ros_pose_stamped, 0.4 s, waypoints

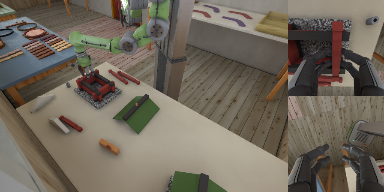R 67 -494 216, 0 0 -100, -34 94 0, 33, tips 19 -25 146, 18 24 146, -18 24 147, -18 -24 147. L 461 -27 102, 0 0 -100, 51 -86 0, 16, tips 19 17 146, 18 -15 146, -18 -15 146, -18 17 146. Base. Camera 390 912 756, -23 -68 -70, -95 33 0
right_pose: {position: {x: 0.0671, y: -0.4944, z: 0.2158}, orientation: {x: -0.175, y: 0.985, z: 0.000, w: 0.001}}
right_gripper: {position: 0.0329}
right_thumb: {thumb_x: 0.0189, thumb_y: -0.0246, thumb_z: 0.1461}
right_index: {index_x: 0.0184, index_y: 0.0243, index_z: 0.1465}
right_middle: {middle_x: -0.0184, middle_y: 0.0243, middle_z: 0.1467}
right_ring: {ring_x: -0.0184, ring_y: -0.0243, ring_z: 0.1466}
left_pose: {position: {x: 0.4614, y: -0.0268, z: 0.1025}, orientation: {x: -0.964, y: -0.264, z: 0.001, w: 0.000}}
left_gripper: {position: 0.0161}
left_thumb: {thumb_x: 0.0185, thumb_y: 0.0172, thumb_z: 0.1458}
left_index: {index_x: 0.0184, index_y: -0.0149, index_z: 0.1461}
left_middle: {middle_x: -0.0184, middle_y: -0.0150, middle_z: 0.1460}
left_ring: {ring_x: -0.0184, ring_y: 0.0172, ring_z: 0.1460}
base: {forward: 0.0000, left: 0.0000, turn_left: 0.000}

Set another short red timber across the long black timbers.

right_pose: {position: {x: 0.0672, y: -0.4945, z: 0.2157}, orientation: {x: -0.175, y: 0.985, z: -0.001, w: 0.001}}
right_gripper: {position: 0.0330}
right_thumb: {thumb_x: 0.0189, thumb_y: -0.0247, thumb_z: 0.1461}
right_index: {index_x: 0.0184, index_y: 0.0242, index_z: 0.1464}
right_middle: {middle_x: -0.0184, middle_y: 0.0244, middle_z: 0.1466}
right_ring: {ring_x: -0.0184, ring_y: -0.0241, ring_z: 0.1465}
left_pose: {position: {x: 0.4608, y: -0.0271, z: 0.1028}, orientation: {x: -0.965, y: -0.264, z: 0.001, w: 0.001}}
left_gripper: {position: 0.0231}
left_thumb: {thumb_x: 0.0185, thumb_y: 0.0204, thumb_z: 0.1459}
left_index: {index_x: 0.0184, index_y: -0.0189, index_z: 0.1465}
left_middle: {middle_x: -0.0184, middle_y: -0.0190, middle_z: 0.1465}
left_ring: {ring_x: -0.0184, ring_y: 0.0202, ring_z: 0.1464}
base: {forward: 0.0001, left: 0.0000, turn_left: 0.000}
